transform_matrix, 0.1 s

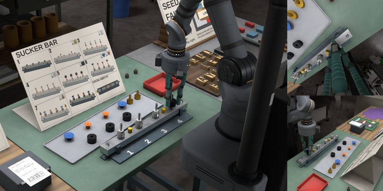R 439 -159 81, -1 0 -100, 4 -100 0, 32. Camera -469 1064 1046, 55 -64 -53, -74 -67 5
matrix: 0.999 0.037 -0.006 0.439 0.037 -0.999 -0.002 -0.159 -0.007 0.001 -1.000 0.081; gripper: 0.032

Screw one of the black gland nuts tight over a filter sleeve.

matrix: 1.000 -0.005 -0.006 0.439 -0.005 -1.000 0.000 -0.159 -0.006 0.000 -1.000 0.081; gripper: 0.022
